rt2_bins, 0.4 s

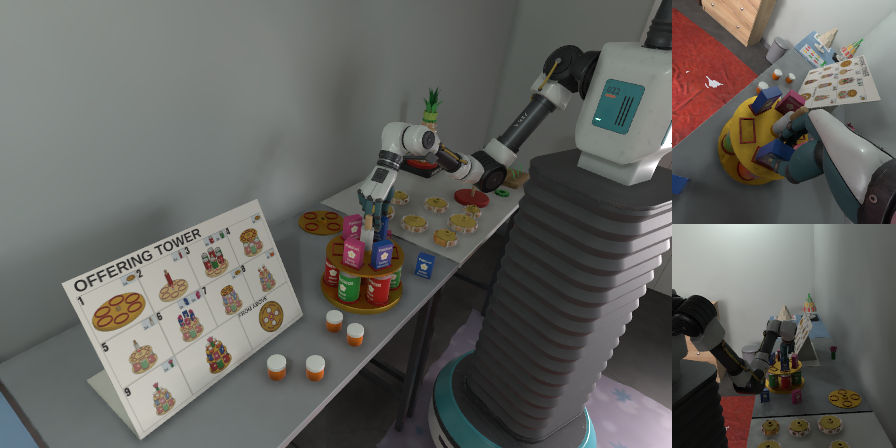R 532 -246 172, -3 2 -100, 90 44 -2, 17, tips 15 29 125, 24 60 126, 6 62 125, -10 43 56, -22 42 51. Base. Camera 1135 524 721, -45 -74 -50, -87 49 6

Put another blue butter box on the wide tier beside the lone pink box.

0 128 128 124 128 128 128 248 128 128 128 128 128 128 128 128 128 128 128 128 128 128 128 128 128 128
